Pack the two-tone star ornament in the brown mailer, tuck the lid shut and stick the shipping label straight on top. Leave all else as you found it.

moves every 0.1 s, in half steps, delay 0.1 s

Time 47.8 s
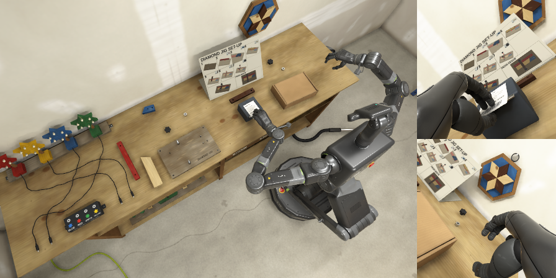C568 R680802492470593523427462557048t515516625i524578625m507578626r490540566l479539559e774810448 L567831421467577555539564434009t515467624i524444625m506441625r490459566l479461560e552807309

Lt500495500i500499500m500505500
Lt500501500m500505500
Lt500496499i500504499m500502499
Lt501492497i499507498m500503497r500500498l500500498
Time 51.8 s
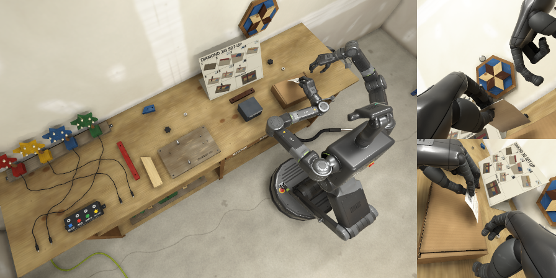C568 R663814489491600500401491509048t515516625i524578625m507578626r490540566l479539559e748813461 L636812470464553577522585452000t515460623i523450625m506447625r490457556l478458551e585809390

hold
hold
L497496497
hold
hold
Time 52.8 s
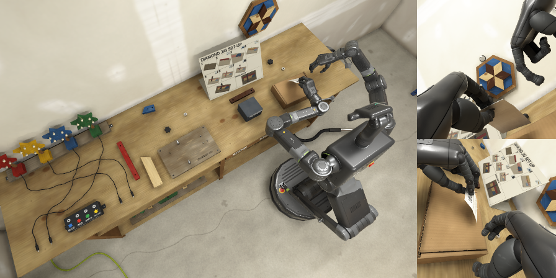C568 R663814489491600500401491509048t515516625i524578625m507578626r490540566l479539559e748813461 L636812469464553577523585453000t515460623i523450625m506447625r490457556l478458551e585809389

R437508485500492483500 L505552493499480487500
R439510486500492483500 L508540480493492491500e518522503
R442510483500494483500 L511534472488498493500
R446514480500494485500 L511534474487500495500t500492498i499506498
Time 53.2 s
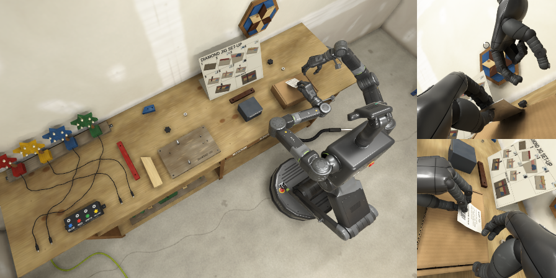C568 R650817487505600500400505503048t515516625i524578625m507578626r490540566l479539559e732809464 L637823467460558571535581453000t515460623i523450625m506447625r490457556l478458551e591817391

R447524481500496489500 L508534481483500493500
R451530482501496492500 L505528489483500493500
R456532482500496494500 L503520493485500494500
R460534482500498494500 L502512494489500495500
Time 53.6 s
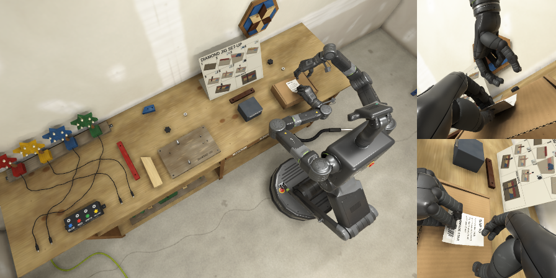C568 R642822484511599500401511500048t515516625i524578625m507578626r490540566l479539559e724809464 L638830464462566565538575446000t514460624i523450625m506447625r490457556l478458551e592820391

R476540486
R491544490 Lt501493497i499504498
R502538496e512518498 Lt500498500i500501500m500501500
R501528498 L499498497500502500500t500501500i500499500m500499500
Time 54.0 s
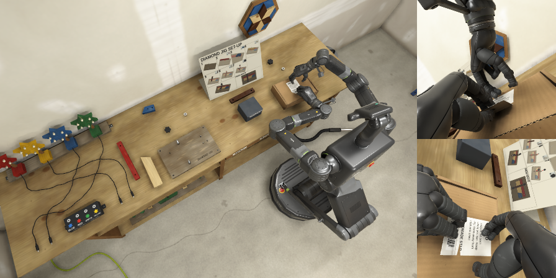C568 R638831482514599500401514500048t515516625i524578625m507578626r490540566l479539559e720813463 L638831464464569562540572443000t514460624i523450625m506447625r490457556l478458551e592821391

R499516497 L498496499494510498500t500502500i500499500m500498500
L497494503489518495500t500502500i500498500m500497500e471486486
Ri500502501 L494492504487522495500t501502500i500497500m500497500
Rm500503501 L494492504487524495500t501506500i500492500m500494500r500501502l500501501
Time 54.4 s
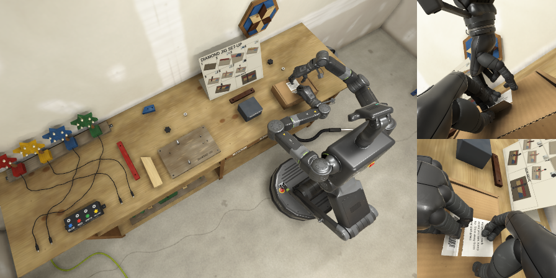C568 R637832482512599501401512500046t515516625i524576625m506576625r490540566l479539559e722814463 L638831465470573561536568436001t513463624i523448625m506445625r490457556l478458551e590820389

Ri500503501 L496494505487524495500t502509500i500490500m500493500r500503503
Ri500504501m500504501 L496492505487522495500t502509500r500500505l501502505
L499494502487520495500t502507500r500501504l501501504
Ri500505501m500505501 L502494496488516497500t502504500r500500507l501501506
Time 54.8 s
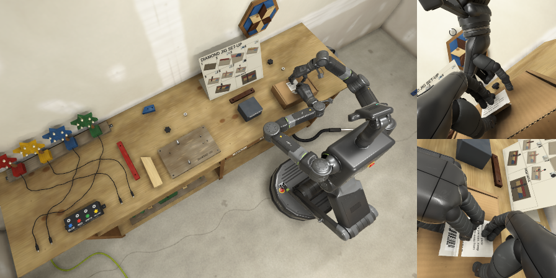C568 R637832482511599501401511500046t515516625i523576625m506576625r490540566l479539559e722814463 L638830466482580558527561425018t514472624i523439625m506438625r490459560l478460554e583818385

L503494493490514498500t503502500i500499500r500501505
Ri500506501m500505501 L505492493492514499500r500500504l500501504
Rm500505502 L505492493t502501500l500500502
Ri500507501m500505502 L505492493498504499500t502500500r500500501l500500501
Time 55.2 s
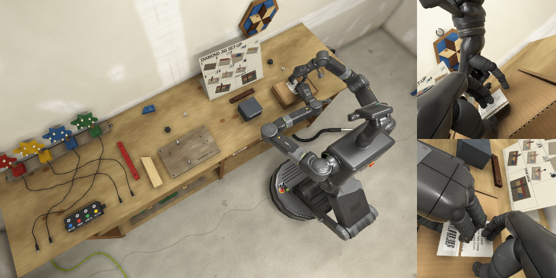C568 R637832482511599500401511500046t515516625i523576625m506577625r490540566l479539559e722814463 L638830465488584554520555419021t515473624i523438625m506437625r490460565l479461559e579816383

Rm501505502 Lt501499500
Ri501507501 Lt499496500
Rm501505501
Lt499497500
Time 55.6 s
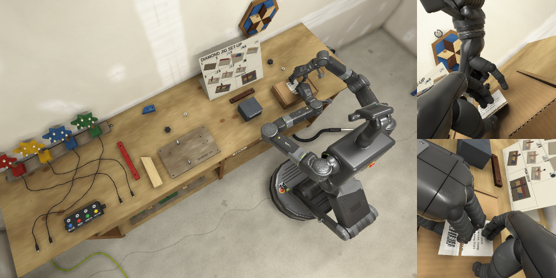C568 R638832482511599501401511500047t515515625i524577626m506578625r490540566l479539559e722814463 L639830465489584553519555418019t516471624i523437625m506437625r490460566l479461559e579816383

Ri500507500
Ri500508500 L498500499
hold
hold
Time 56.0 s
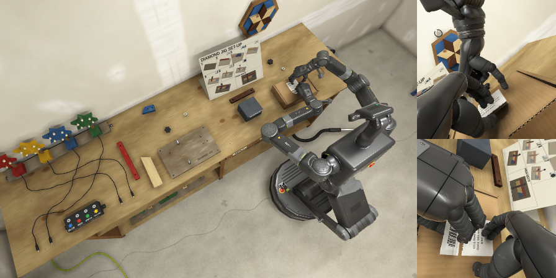C568 R638832482511599501401511500048t515515625i524577625m506578625r490540566l479539559e722814463 L639830465489584553519554418017t515469624i523437625m506437625r490460566l479461559e579816383

hold
L485494472502504501500e475492481
Ri500508500 L472492447502508501500e454492460
Rm500504502 L450490443504512502500e436492435
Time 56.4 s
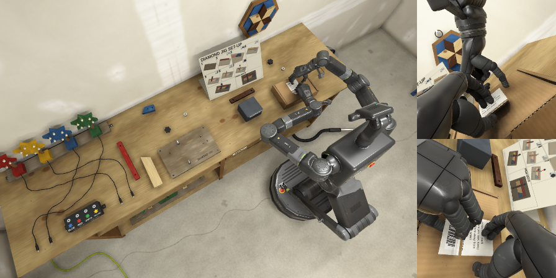C568 R638832482511599501401511500048t515515625i524578625m506579625r490540566l479539559e722814463 L638829462489583554518555418017t515469624i523437625m506437625r490460566l479461559e578815382

L435494458504514502500
L426506474504514502500
R502514496i501507501 L433520484502512501500
R505512487 L458516492
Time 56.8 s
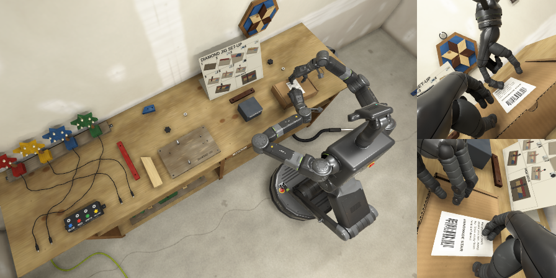C568 R637832482511599501401511500048t515515624i523579625m506578625r490540566l479539559e722814463 L625830454494582557509557419017t515469624i523437625m506437625r490460566l479461559e565815366

R511510479
R515512467498498495500i501505501
R517512464i501502500 Lt499501501
R518514462i501499500
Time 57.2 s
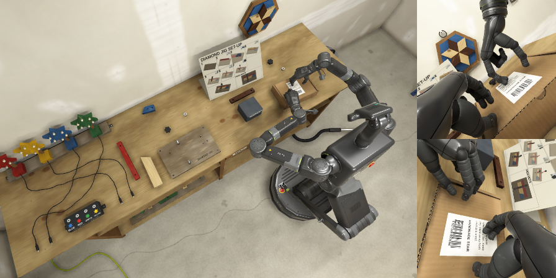C568 R639831478511599501401511500053t515515624i523585626m506581626r490540566l479539559e724815463 L621831454495582557508557418016t516468624i523437625m506437625r490460566l479461559e561816360

R518514462i501497500m501501501
R519514464i501496500
R519514464i501495500m501500501 Lt499503500
R520514463i501495500
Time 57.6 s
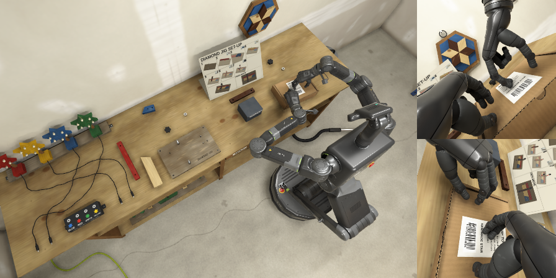C568 R642832471511599501401511500051t515515624i524582626m506580626r490540566l479539559e728817462 L621831453495582557508557418015t516468624i523437625m506437625r490460566l479461559e561815360

R520512463i500496500m501500501
R519512464m501500501 Lt498503501
R517512470
R512512481m502500501 Lt498503501
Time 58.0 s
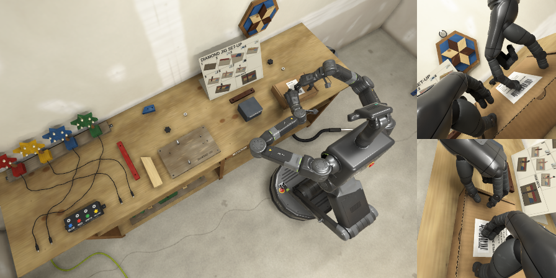C568 R645832465511599501401511500048t515515625i524578626m506579626r490540566l479539559e731817462 L621831454495582557508557418016t515468624i523437625m506437625r490460566l479461559e561816360

hold
Ri500499500
Ri500499499 Lt498504500
hold
R510484497498500499500t500495500i500505500m501507501 L497482497t498504501
R519436501500504504500t500489500i500512500m500514500 L492446493e490460498
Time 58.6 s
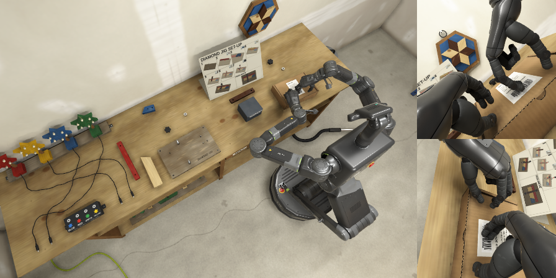C568 R646832464511599501401511500047t515515625i524577625m507578625r490540566l479539559e732818462 L621831454495582557508557418016t515468624i523437625m506437625r490460566l479461559e561815360

R536396508501510513500t500488500i500513500m500515499 L487414484t500508500i500493500m500493500e484440491
R556390512502514520500m499507499 L480406475t501510499i500488500m500488500e482438482
R568412514501518524500m499501500 L473418470t502510499i500488500m500488500e480450470
R566436514500518526500m499498500 L469432470t501506500e480458464
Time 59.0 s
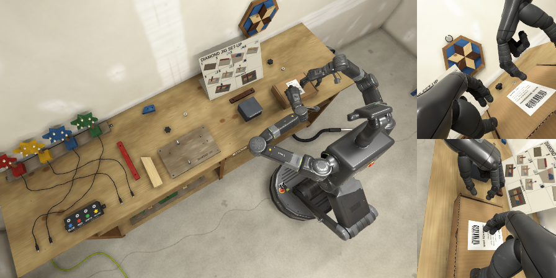C568 R652816466503600501400503506072t515504625i524590625m507593625r490540566l479539559e737812463 L619818451495582557508557419030t514476625i523432625m506432625r490460566l479461559e559806359

R553458513502514522500 L472448473
R536474508500508515500 L480466479
R518486503501504507500 L489482489
R506494500501502503500 L495492496
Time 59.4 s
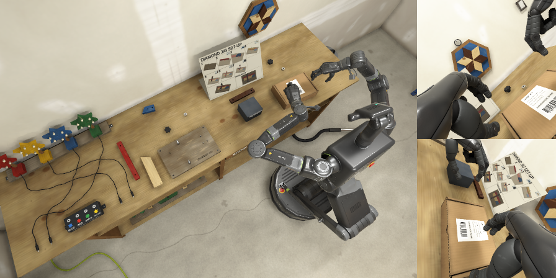C568 R662806468488599502402487516073t515503624i524591625m506591625r490540566l479539559e751811460 L613807446495582557508557418043t515482625i523424625m506424625r490460566l479461559e555799352

hold
L499498497
hold
hold
hold
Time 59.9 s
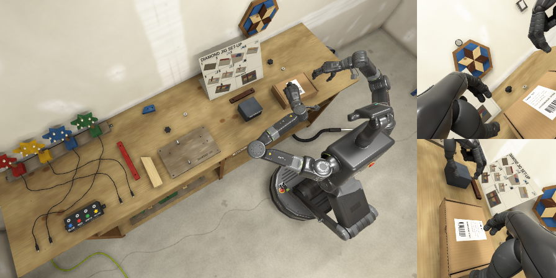C568 R663806469486599503402486517073t515503624i524591625m506591625r490540566l479539559e752811459 L613806446495582557508557418043t515482625i523424625m506424625r490460566l479461559e555799351

L502498496
hold
hold
L501498498
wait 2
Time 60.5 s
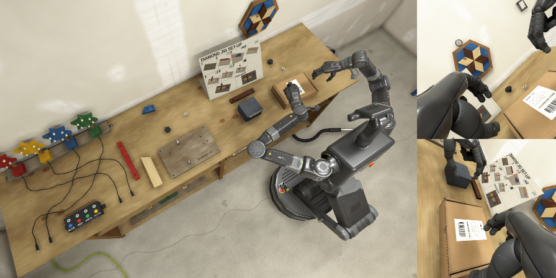C568 R663806469487599503402486517073t515503624i524591625m506591625r490540566l479539559e752811459 L613806445495582557508557418043t515482625i523424625m506424625r490460566l479461559e555799351

hold
hold
hold
hold
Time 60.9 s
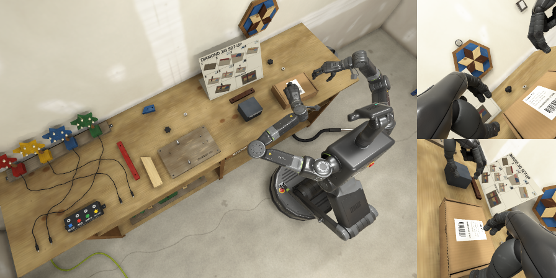C568 R663806469487599503402486517073t515503624i524591625m506591625r490540566l479539559e752811459 L613806445495582557508557418043t515482625i523424625m506424625r490460566l479461559e555799351

done
